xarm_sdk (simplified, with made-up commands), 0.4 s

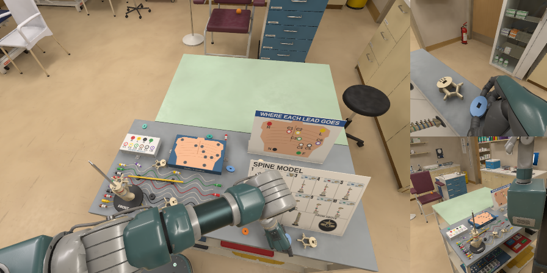R -6 -657 8, -7 -49 -87, -98 17 -2, 25, tips 16 19 107, 17 74 107, 6 45 63, -10 43 56, -22 42 51. Base. Camera -44 -329 969, 56 -15 -82, -33 -94 -5
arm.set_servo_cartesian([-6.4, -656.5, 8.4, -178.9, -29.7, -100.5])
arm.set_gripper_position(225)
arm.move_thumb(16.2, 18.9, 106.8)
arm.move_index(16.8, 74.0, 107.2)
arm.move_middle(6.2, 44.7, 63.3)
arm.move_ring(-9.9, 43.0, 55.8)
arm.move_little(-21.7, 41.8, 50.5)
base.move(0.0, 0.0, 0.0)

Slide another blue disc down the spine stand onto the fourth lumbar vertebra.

arm.set_servo_cartesian([-5.7, -654.8, 27.3, -179.0, -29.6, -100.7])
arm.set_gripper_position(90)
arm.move_thumb(17.1, 26.8, 105.1)
arm.move_index(17.8, 66.5, 105.3)
arm.move_middle(6.2, 44.7, 63.2)
arm.move_ring(-10.0, 43.2, 55.7)
arm.move_little(-21.3, 41.9, 50.4)
base.move(0.0, 0.2, 0.0)
